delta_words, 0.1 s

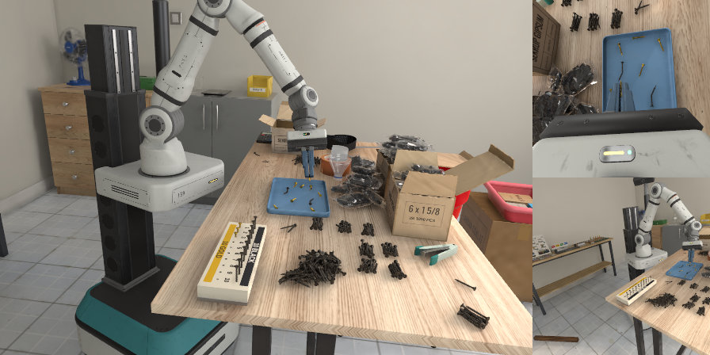R 133 342 1036, 8 81 -58, -99 12 3, 2. Base. Camera 412, 1 33 94, 100 -4 0

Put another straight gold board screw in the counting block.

R left 20 up 14 near 35 tipaway 7 cw 6 tipright 4 close 2 B500500500
